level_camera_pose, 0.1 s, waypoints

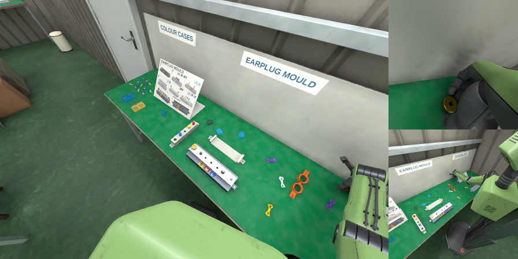R 726 667 136, 0 100 -6, 100 0 -2, 37, tips 15 21 124, 24 73 125, 6 73 125, -10 40 66. Base. Camera 691, 0 81 58, 100 0 0
R682667284500600494600500498037t500500500i500500500m500500500r500500500 B500500500

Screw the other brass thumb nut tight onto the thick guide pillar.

R682668284500600494600500499028t501505500i499498500m500498500r500500499
